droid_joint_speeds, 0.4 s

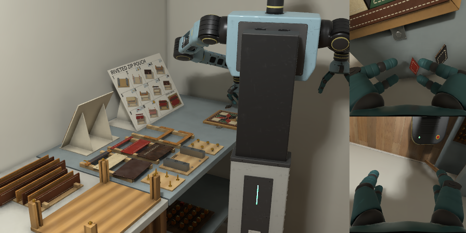R joints 29 86 -41 143 78 -86 -35, 305 -275 195, 0 0 -100, 0 100 0, 112, tips 19 -66 131, 19 66 131, -19 66 131, -19 -66 131. L joints 57 41 -88 93 -122 63 119, 481 146 29, 17 -10 -98, 49 87 0, 34, tips 19 25 110, 19 -25 109, -19 -25 110, -19 25 110. Torso joints 841. Base. Camera -1571 -73 739, 90 25 -35, 27 -96 0

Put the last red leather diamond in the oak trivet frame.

[0.00, 0.00, 0.00, 0.00, 0.00, 0.00, 0.00, 0.00, 0.000, 0.000, 0.000, 0.000, 0.000, 0.000, 0.000, 0.000, 0.000, 0.000, 0.000, 0.000, 0.00, -0.19, 0.08, -0.33, -0.05, -0.04, 0.22, 0.70, 0.000, 0.000, 0.000, 0.000, 0.000, 0.000, 0.000, 0.000, 0.000, 0.000, 0.000, 0.000, 0.000, 0.000, 0.000, 0.000]
